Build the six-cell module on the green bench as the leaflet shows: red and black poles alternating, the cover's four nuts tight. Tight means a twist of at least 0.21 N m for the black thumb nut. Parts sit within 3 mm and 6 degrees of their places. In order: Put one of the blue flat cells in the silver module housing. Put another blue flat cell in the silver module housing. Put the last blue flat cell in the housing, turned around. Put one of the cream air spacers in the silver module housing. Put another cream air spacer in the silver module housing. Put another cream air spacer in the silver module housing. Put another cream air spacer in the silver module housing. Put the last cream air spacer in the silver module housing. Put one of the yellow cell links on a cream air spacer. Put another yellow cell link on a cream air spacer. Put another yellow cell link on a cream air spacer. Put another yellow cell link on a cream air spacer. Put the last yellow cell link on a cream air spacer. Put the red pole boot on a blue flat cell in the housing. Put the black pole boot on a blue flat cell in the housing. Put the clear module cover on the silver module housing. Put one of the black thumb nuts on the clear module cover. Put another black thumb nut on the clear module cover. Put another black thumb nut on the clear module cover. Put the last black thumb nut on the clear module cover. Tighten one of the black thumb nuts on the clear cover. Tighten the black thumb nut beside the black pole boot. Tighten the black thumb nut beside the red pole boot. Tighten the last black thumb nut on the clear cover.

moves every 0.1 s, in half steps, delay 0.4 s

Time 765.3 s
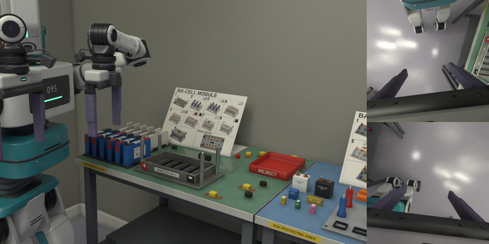C513 R406569457500600500468500405128e338516430 L444572515500600500532500595128e460521587

B513500512
B525500522
R506502500 L506502500 B536501532
B546502540
R504500502 B553502548
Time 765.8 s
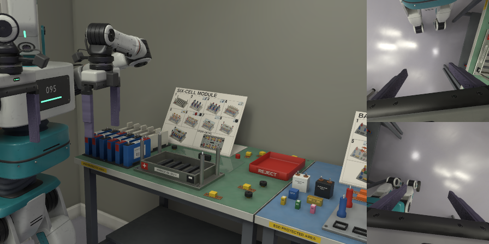C513 R408568457500600500468500405128e340516430 L446572514500600500532500595128e462521586

B559503553
B563503556
B564504558
B563504558
B560503555
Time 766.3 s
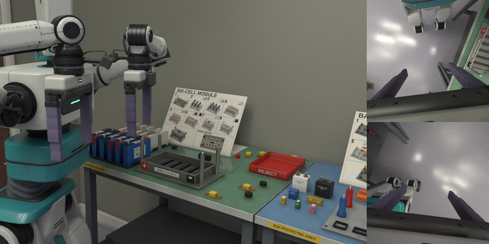C513 R455569460500600500486500401128e386515421 L482572523500600500514500599128e481521595

L498500502 B555502550
B548502544
B540502536
B530501527
L498498498 B518500517
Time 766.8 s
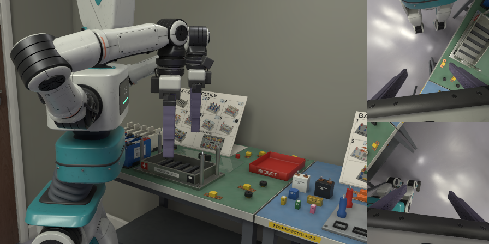C513 R502569472500600500505500400128e448515422 L517572539500600500495500600128e504521612

B506500507
B499500508
R496498498 B495500520
B492500535
R502500502 B490500548
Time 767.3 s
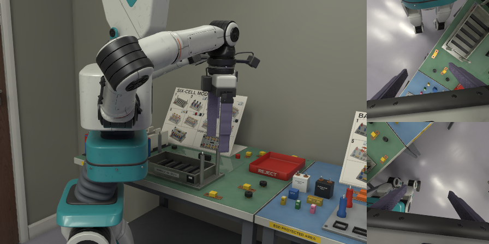C513 R523569481499600500514500401128e474515426 L531572549500600500486500599128e512521620

L498500502 B488499558
R500500502 B486499565
B485499569
B485499571
B485499569
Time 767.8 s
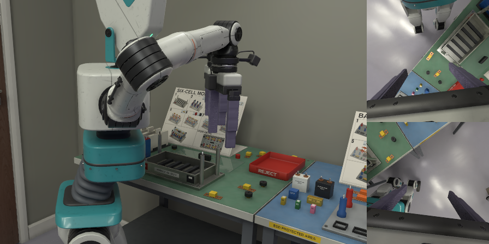C513 R527568493500600500529500404128e487515432 L525572562500600500472500596128e497521629

R500500500 B486499564
B488499556
B490499546
B493500533
R500500498 B496500519
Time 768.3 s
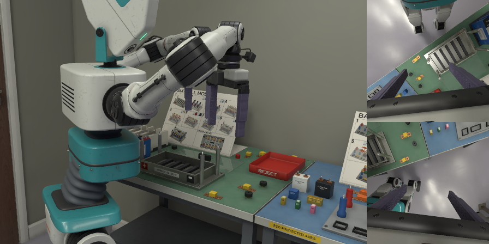C513 R531569516500600500553500415128e508515447 L511572582500600500447500585128e466521640

hold
L502500498
R500502498
hold
hold
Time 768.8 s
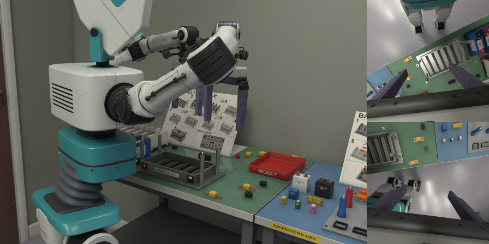C513 R531568526500600500562500421128e516515454 L504572590500600500438500579128e453521642

hold
hold
L490506508500498500460
L479514521500496500460
L462526540500494500460
L447536555500494500500
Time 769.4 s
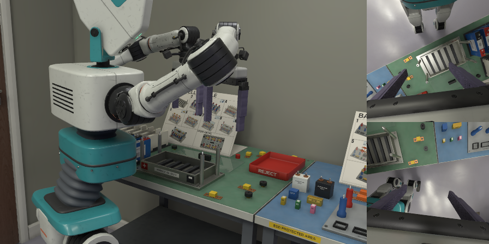C513 R531569526500600500561500421128e516516454 L504572589500600500439500579128e453521642

L437540561500492500460
L435540563500490502460
L435542565500490502461
L435542565500492502500e425526556
L435542565500492502500e420526550
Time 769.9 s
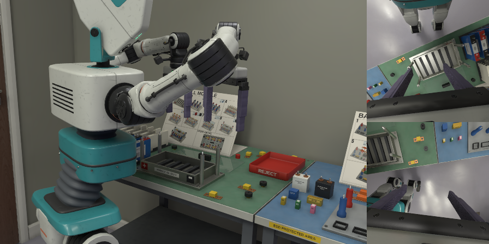C513 R531569526500600500561500421128e516516454 L493580601501600500434501575076e443525656

L435542563500490502500e418530544
L435542563500490502500e414532538
L435542565500492502500e407532532
L435542565500492502500
L435542565500490502500
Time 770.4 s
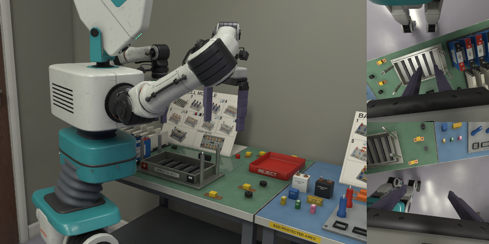C513 R531569526500600500561500421128e516516454 L473593620501600500427501568037e421534671

L435544565502490502500
L435542563502492502500
L439540561500492500500
L443538557500492500500
L456528544502494502500
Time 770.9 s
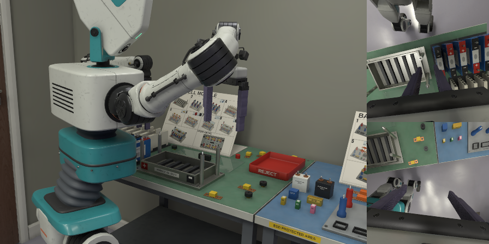C513 R531569526500600500561500421128e516516454 L455605638500600500421500562037e393543677

L473516527502496502500
L489508513
L496502504
hold
hold
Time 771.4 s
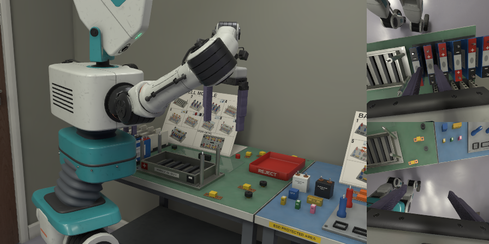C513 R531569526500600500561500421128e516516454 L443612650500600500418500558037e372549674

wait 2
L502512500
L502528502
L502540500
L500546500
L500540500
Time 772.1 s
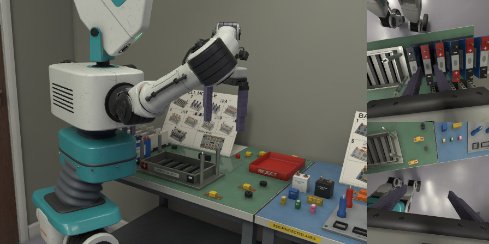C513 R531569526500600500561500421128e516515454 L443613650500600500418500557037e372550673

L500530500
L500518500
L500510500
L500504500
hold
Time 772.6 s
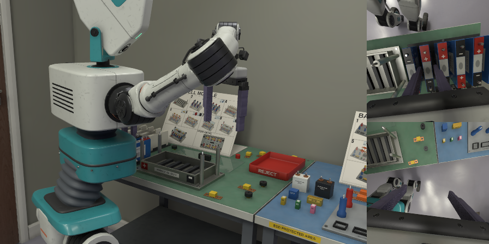C513 R531569526500600500561500421128e516515454 L443623650500600500418500557037e372553674

L500500500500500500463
hold
hold
hold
hold
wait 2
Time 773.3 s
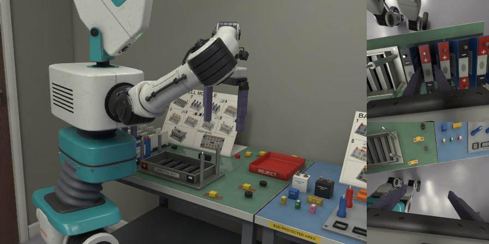C513 R531569526500600500561500421128e516515454 L443625650500600500418500557037e372553674

hold
Re500500502 L500486500e500488500
L500466500
L502436500
L502410500
L502398500
L502400500
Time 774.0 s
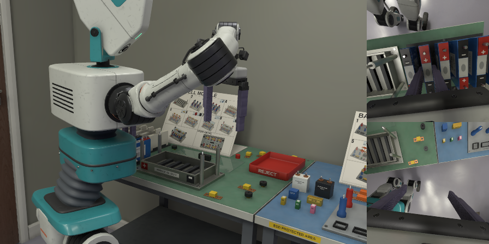C513 R531569526500600500561500421128e516516454 L443623651500600500418500557027e372551674

L500410500
L504418498
L521428485e534466506
L545442472
L568468457
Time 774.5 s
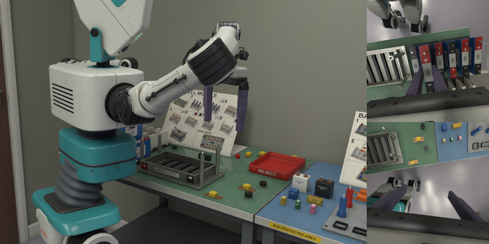C513 R531569526500600500561500421128e516516454 L443598650499600500418500558027e373545674

L583490444
L591500440
L591502440e608476489
L591502440e603478481
L591500442e603484473
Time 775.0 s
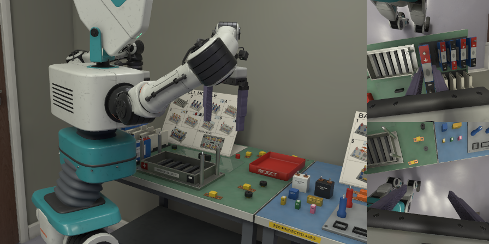C513 R531569526500600500561500421128e516515454 L455587643499600500418499557027e393537676

L591502442e600488465
L591502442e594490459
L591502440e592492452
L591502442e585494446
L589502444e581496440
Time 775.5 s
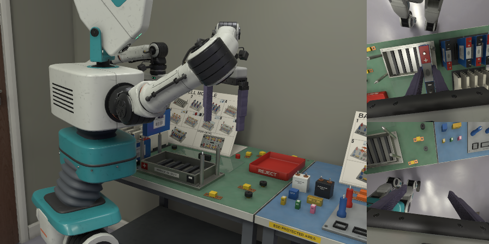C513 R531569526500600500561500421128e516515454 L480588627499600500418499557027e424532669

L583502446e571500441
L564500459e552500451
L541498476e529498469
L520496491
hold
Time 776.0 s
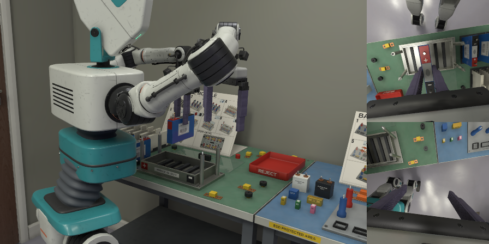C513 R531569526500600500561500421128e516515454 L504590610499600500418499557027e448531654

hold
hold
L500514500
L500536498
L500550498
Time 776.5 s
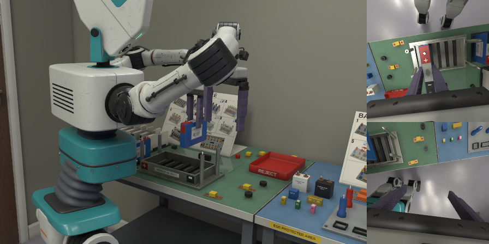C513 R531569526500600500561500421128e516516454 L512591605500600500418500557027e452531649

L500550500500500498500
L498550500
L498548500
L500546500
L500544500
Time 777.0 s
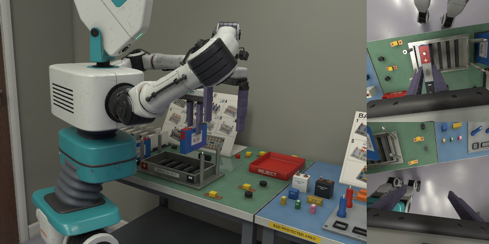C513 R531569526500600500561500421128e516516454 L512602605500600500418500557027e452537651

L500540500
L498538500
L500532502
L500526502
L500514502
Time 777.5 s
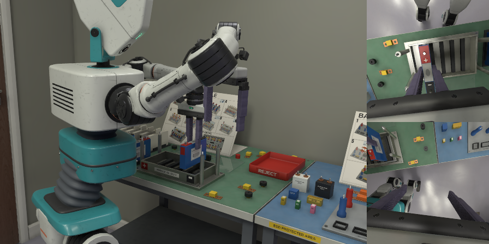C513 R531569526500600500561500421128e516516454 L512615605500600500418501558027e453544652

L502512502502500500510
L502506500502500500508
hold
L500500500
hold
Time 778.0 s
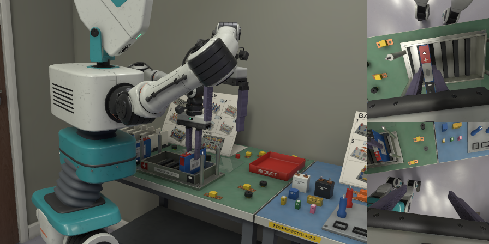C513 R531569526500600500561500421128e516516454 L512623605500600499418500557027e453548651

hold
hold
hold
L500484500
L498466500
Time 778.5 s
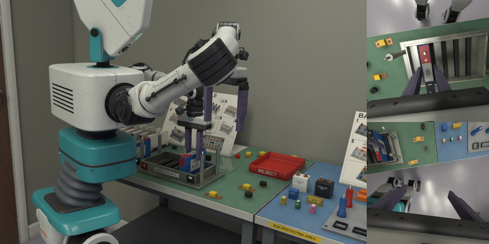C513 R531569526500600500561500421128e516516454 L512623605500600500418500557035e453548651

L494440502
L486422509500500500503
L461432526
L434458543
L420484552e427486558
L415502556e421494556
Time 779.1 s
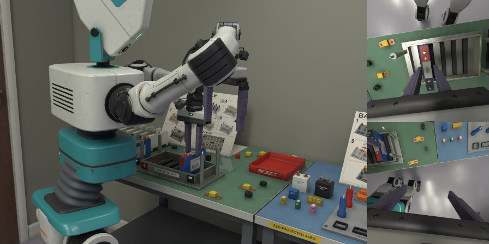C513 R531569526500600500561500421128e516516454 L511611606501600500418500557035e452542653

L413510556
L413510556
L413512556
L413510556
L413510556
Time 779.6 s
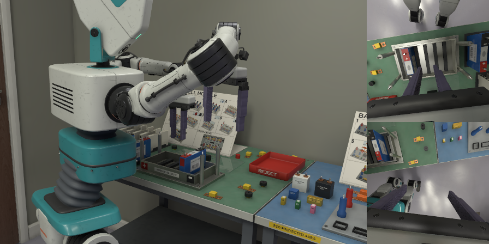C513 R531569526500600500561500421128e516516454 L490606620501600500418501557038e431539668

L415510558
L415510558e390510509
L413510556e388510499
L413510556500498502500
L413510556
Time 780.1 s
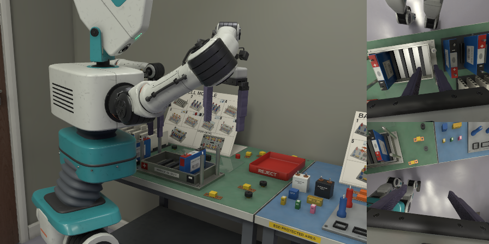C513 R531569526500600500561500421128e516516454 L468609634501600500418501558038e402543677

L417508554
L424508550
L442506539
L463504524
L483502511
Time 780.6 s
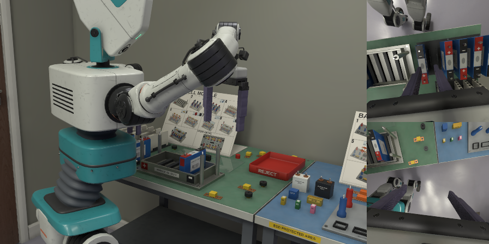C513 R531569526500600500561500421128e516516454 L444611650501600500418501557038e369548673

hold
hold
hold
hold
L500512502
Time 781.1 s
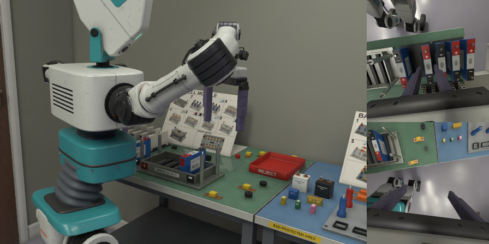C513 R531569526500600500561500421128e516516454 L433613657501600500418501557038e358550668

L502526502500500502500
L502540502
L500546502
L500540500
L500528498
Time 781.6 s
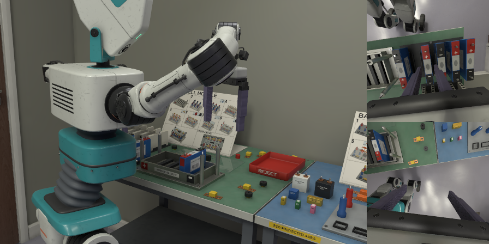C513 R531569526500600500561500421128e516516454 L433614657500600500418500557038e359551668

L500518498
L500510500
L500504500
hold
L500500500
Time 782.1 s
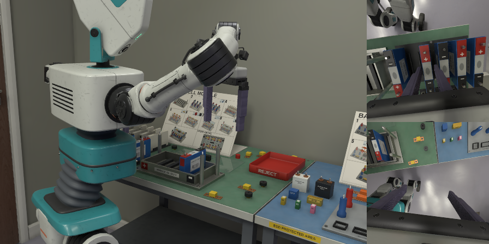C513 R531569526500600500561500421128e516516454 L433624657499600500418499557038e360552668

L500500500500500500462
hold
hold
hold
hold
L500500500500500500500
